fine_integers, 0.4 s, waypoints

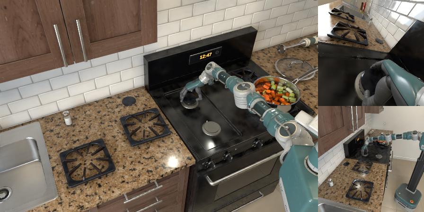R 401 -714 20, 4 22 -98, 100 -1 3, 70, tips 17 12 109, 22 99 126, 4 94 128, -13 89 124, -21 39 60. Base. Camera 486 526 1166, 6 -72 -70, -100 -8 0
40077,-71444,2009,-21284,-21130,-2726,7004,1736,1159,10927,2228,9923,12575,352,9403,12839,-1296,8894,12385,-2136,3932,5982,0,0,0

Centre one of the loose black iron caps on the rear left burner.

39904,-71165,2045,-22314,-20644,-2772,5519,1559,1547,10734,2189,9523,12735,367,8876,12859,-1198,8217,12397,-2046,3882,5988,-4,2,-3
